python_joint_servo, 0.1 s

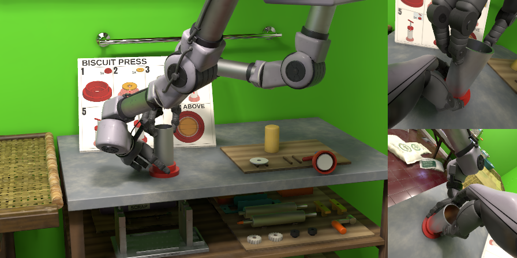R joints 8 -4 85 -149 80 110, 450 -45 883, -1 -1 -100, 38 93 -1, 47, tips 14 16 124, 23 78 125, 5 77 125, -11 40 59, -27 38 54. L joints 26 -11 40 51 -65 -39, 455 -43 781, -47 -56 -68, -79 62 3, 61, tips 15 -8 124, 24 -81 125, 5 -87 125, -12 -43 55, -28 -40 51. Torso joints 570. Base. Camera -571 1296 1349, 55 -79 -27, -83 -56 -1
right.servo_j([0.140, -0.061, 1.487, -2.607, 1.392, 1.925])
right.gripper.move(0.047)
right.move_thumb(0.014, 0.016, 0.124)
right.move_index(0.023, 0.078, 0.125)
right.move_middle(0.005, 0.077, 0.125)
right.move_ring(-0.011, 0.040, 0.059)
right.move_little(-0.027, 0.038, 0.054)
left.servo_j([0.461, -0.194, 0.699, 0.888, -1.129, -0.678])
left.gripper.move(0.061)
left.move_thumb(0.015, -0.008, 0.124)
left.move_index(0.024, -0.081, 0.125)
left.move_middle(0.005, -0.087, 0.125)
left.move_ring(-0.012, -0.043, 0.055)
left.move_little(-0.028, -0.040, 0.051)
torso.move(0.570)
base.move(0.000, 0.000, 0.000)

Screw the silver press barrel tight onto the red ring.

right.servo_j([0.022, -0.103, 1.640, -2.764, 1.219, 2.272])
right.gripper.move(0.032)
right.move_thumb(0.016, 0.033, 0.121)
right.move_index(0.022, 0.069, 0.124)
right.move_middle(0.005, 0.069, 0.123)
right.move_ring(-0.011, 0.041, 0.057)
right.move_little(-0.027, 0.039, 0.053)
left.servo_j([0.462, -0.195, 0.692, 0.886, -1.124, -0.680])
left.gripper.move(0.046)
left.move_thumb(0.018, -0.052, 0.113)
left.move_index(0.022, -0.058, 0.121)
left.move_middle(0.005, -0.064, 0.121)
left.move_ring(-0.012, -0.042, 0.056)
